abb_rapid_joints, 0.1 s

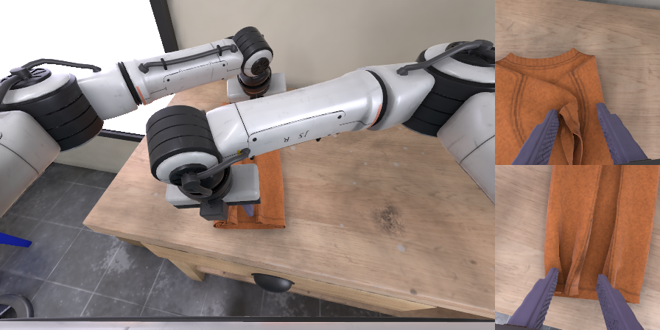R joints 90 1 -92 110 -99 99 107, 338 29 191, 21 -13 -97, 0 -99 14, 55. L joints 85 4 -87 65 65 -71 -115, 635 -38 192, 43 -12 -90, 0 -99 14, 55. Torso joints 349. Base. Head 0 52. Camera 145 0 590, 62 0 -79, 0 -100 0
T_ROB_R: MoveAbsJ [90.4,1.2,-92.2,109.7,-99.4,98.8,107.1], vmax, fine, tool0;
T_ROB_R: g_MoveTo 55.2;
T_ROB_L: MoveAbsJ [84.9,4.4,-87.2,64.8,65.4,-71.4,-114.7], vmax, fine, tool0;
T_ROB_L: g_MoveTo 55.2;
Set_torso [348.6];
Set_base [0.0,0.0,0.0];
Set_head [0.1,51.9];

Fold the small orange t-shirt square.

T_ROB_R: MoveAbsJ [90.5,3.1,-92.2,111.5,-99.2,99.0,107.1], vmax, fine, tool0;
T_ROB_L: MoveAbsJ [85.1,2.9,-87.0,63.6,65.3,-71.7,-114.4], vmax, fine, tool0;
